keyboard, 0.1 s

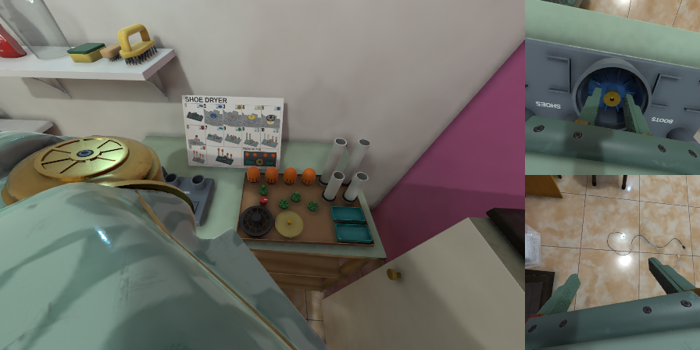R 52 890 -545, -9 84 -53, -96 -21 -17, 110. L -430 523 358, 0 100 0, -99 0 13, 36. Base. Head 50 49. Camera 1389, 0 75 66, 100 0 0

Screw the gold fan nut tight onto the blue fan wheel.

L> w1 q5
